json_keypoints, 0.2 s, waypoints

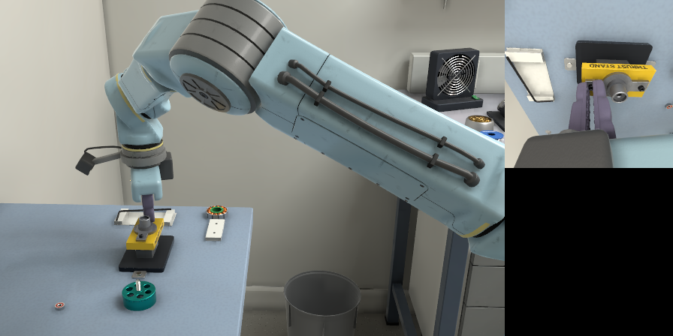R 579 -345 63, 0 0 -100, -26 97 0, 5. Base. Camera 360 487 502, 6 -92 -40, -100 -6 -1
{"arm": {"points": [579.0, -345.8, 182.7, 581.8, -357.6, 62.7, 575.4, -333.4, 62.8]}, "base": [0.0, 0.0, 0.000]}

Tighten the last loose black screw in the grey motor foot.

{"arm": {"points": [576.6, -345.8, 182.7, 574.9, -355.2, 62.7, 580.0, -335.9, 62.8]}, "base": [-0.1, 0.0, 0.000]}
